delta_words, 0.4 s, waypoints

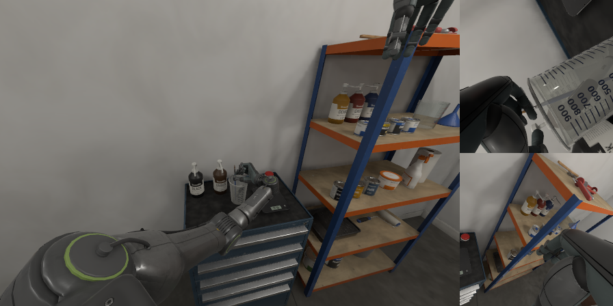R 367 -32 445, 0 100 0, 62 0 79, 114, tips 18 -13 147, 25 124 148, 5 125 149, -15 125 145, -33 123 122. L 19 546 802, -95 12 28, -29 -4 -96, 9, tips 21 -37 128, 21 -75 130, 8 -51 88, -12 -48 78, -25 -47 71. Camera 731, 0 45 89, 100 0 0

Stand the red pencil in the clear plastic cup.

R near 1 tipaway 0 L right 10 up 19 near 29 tipnear 9 cw 13 tipright 3 open 1t500500500i499500500m500500500r500500500l500500500
